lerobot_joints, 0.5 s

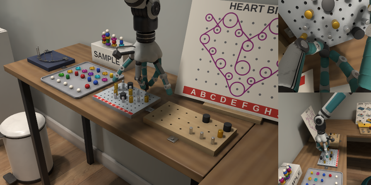R joints -3 59 76 0 44 -10, 697 31 858, 0 -1 -100, 98 22 0, 17, tips 0 -17 147, 102 -33 138, 10 13 147, -9 13 147, -102 -33 137. Torso joints 756. Base. Camera 53 -538 1280, 64 60 -47, 68 -73 -1
{"j1.pos": -2.8, "j2.pos": 59.0, "j3.pos": 76.3, "j4.pos": -0.4, "j5.pos": 44.5, "j6.pos": -9.6, "grip.pos": 11, "thumb_x.pos": 0.0, "thumb_y.pos": -17.2, "thumb_z.pos": 146.8, "index_x.pos": 102.4, "index_y.pos": -32.9, "index_z.pos": 137.6, "middle_x.pos": 9.5, "middle_y.pos": 13.2, "middle_z.pos": 146.8, "ring_x.pos": -9.3, "ring_y.pos": 13.0, "ring_z.pos": 146.6, "little_x.pos": -102.3, "little_y.pos": -33.0, "little_z.pos": 137.3, "t1.pos": 755.5, "forward.pos": 0.0, "left.pos": 0.0, "turn_left.pos": 0.0}

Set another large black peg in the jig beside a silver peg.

{"j1.pos": -3.2, "j2.pos": 59.9, "j3.pos": 76.0, "j4.pos": -0.1, "j5.pos": 43.9, "j6.pos": -9.5, "grip.pos": 1, "thumb_x.pos": 0.0, "thumb_y.pos": -13.2, "thumb_z.pos": 144.5, "index_x.pos": 102.3, "index_y.pos": -32.8, "index_z.pos": 137.7, "middle_x.pos": 7.4, "middle_y.pos": 10.2, "middle_z.pos": 144.8, "ring_x.pos": -7.3, "ring_y.pos": 10.1, "ring_z.pos": 144.9, "little_x.pos": -102.4, "little_y.pos": -32.9, "little_z.pos": 137.3, "t1.pos": 755.6, "forward.pos": -0.1, "left.pos": 0.0, "turn_left.pos": 0.0}
